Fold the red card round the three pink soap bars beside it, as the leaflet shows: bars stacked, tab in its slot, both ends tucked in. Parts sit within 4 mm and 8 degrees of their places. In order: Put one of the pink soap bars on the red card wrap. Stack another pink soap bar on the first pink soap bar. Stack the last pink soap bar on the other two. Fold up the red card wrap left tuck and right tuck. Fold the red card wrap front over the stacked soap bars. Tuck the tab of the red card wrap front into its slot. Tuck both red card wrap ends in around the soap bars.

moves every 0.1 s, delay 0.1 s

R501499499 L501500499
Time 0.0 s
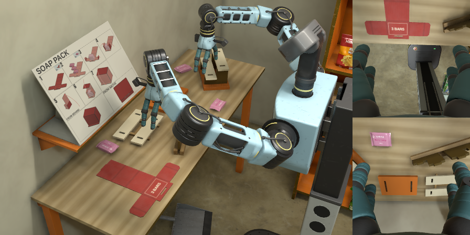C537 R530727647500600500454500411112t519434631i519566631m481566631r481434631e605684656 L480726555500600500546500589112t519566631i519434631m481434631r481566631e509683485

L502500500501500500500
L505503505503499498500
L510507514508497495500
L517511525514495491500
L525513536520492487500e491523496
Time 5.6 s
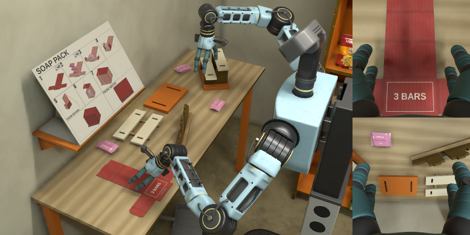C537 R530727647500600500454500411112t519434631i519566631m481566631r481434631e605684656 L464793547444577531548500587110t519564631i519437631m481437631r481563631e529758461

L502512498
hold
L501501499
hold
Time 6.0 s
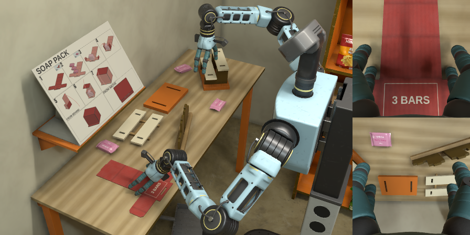C537 R530727647500600500454500411112t519434631i519566631m481566631r481434631e605684656 L465797546444577531549500587111t519564631i519436631m481436631r481564631e530759461

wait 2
L502500495
L502500490500501500500
L497500483500504500500
L491500479500505500500
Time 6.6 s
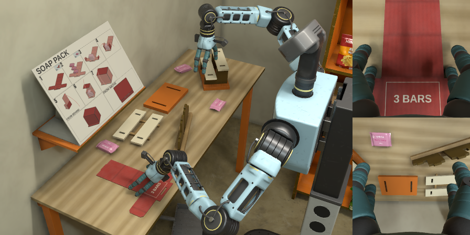C537 R530727647500600500454500411112t519434631i519566631m481566631r481434631e605684656 L465798545444577531549500587111t519564631i519436631m481436631r481564631e531758459

L486500475500506500500
L484500474500506500500
L484500474500507500500
L484500474500507500500
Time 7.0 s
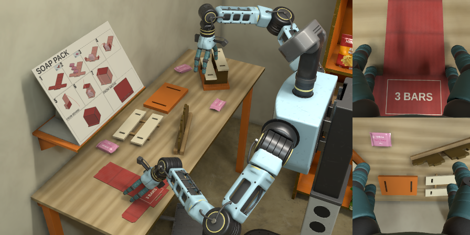C537 R530727647500600500454500411112t519434631i519566631m481566631r481434631e605684656 L461798537446577535555500584111t519564631i519436631m481436631r481564631e531753453

L484501474500506500500
L485501474500506500500m500499500
L485500475500506500500r500499501
L486500477500506500500
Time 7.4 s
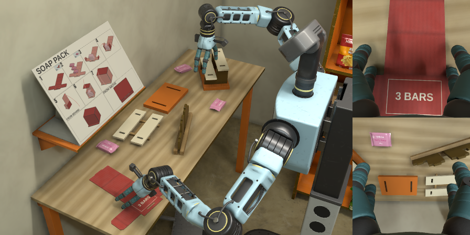C537 R530727647500600500454500411112t519434631i519566631m481566631r481434631e605684656 L455798529449577539561500580111t519564631i519436631m481436631r481565630e531747447

L490500485
hold
hold
Lr500497501
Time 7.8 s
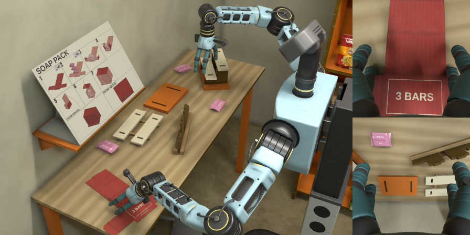C537 R530727647500600500454500411112t519434631i519566631m481566631r481434631e605684656 L451798522452577542566500576111t519564631i519436631m481435631r481565631e530743445

hold
Lm500501500
R499500498499499501500
R496502493496498503500 L501500499r500497501
R490505485490496507500
R483507477485494511500 Lr500496501
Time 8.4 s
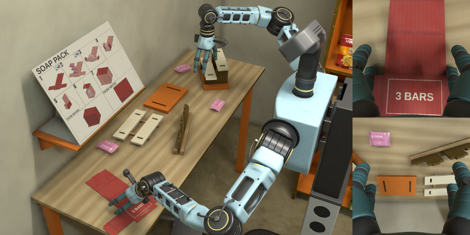C537 R529727646499600498455498411112t519434631i519566631m481566631r481434631e605684656 L451798522452577542565500576111t519564631i519436631m481436631r481565631e530743445

R476506469479493516500e501513506
R470503462474493521500e502515507
R465495457469494526500e504520509
R461485458465497530500e505523510
